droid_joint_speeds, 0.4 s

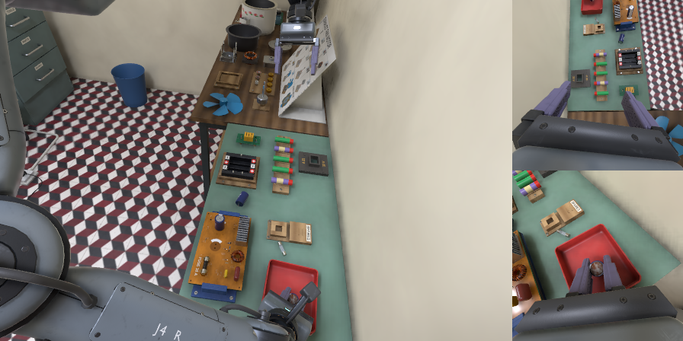R joints 24 54 -55 60 -37 27 -159, 467 -393 41, 36 61 -71, 86 -52 0, 23. L joints 80 57 -98 105 -49 13 -151, 469 172 275, 3 -57 -82, -94 26 -22, 94. Torso joints 586. Base. Camera 331 -593 661, 6 68 -74, 100 2 10

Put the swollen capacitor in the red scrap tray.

[0.01, -0.02, -0.02, -0.04, 0.00, 0.01, -0.01, 0.59, 0.00, 0.00, 0.00, 0.00, 0.00, 0.00, 0.00, 0.00, 0.000, 0.000, 0.000, 0.000]
